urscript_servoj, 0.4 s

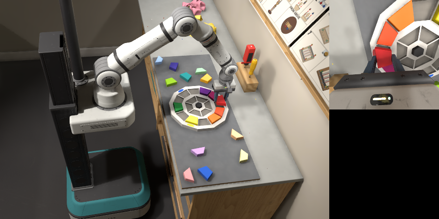R joints 0 49 94 0 38 93, 641 3 77, -1 0 -100, -100 4 1, 44. Torso joints 524. Base. Camera 26 -1119 1311, 18 65 -74, 98 -20 6
servoj([-0.0070, 0.8494, 1.6327, -0.0046, 0.6647, 1.6197])
rq_move(153)
set_torso([0.524])
set_base([0.000, 0.000, 0.0000])

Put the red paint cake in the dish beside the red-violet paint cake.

servoj([-0.0097, 0.8728, 1.6315, -0.0049, 0.6428, 1.6308])
rq_move(176)
set_base([0.000, 0.000, 0.0002])
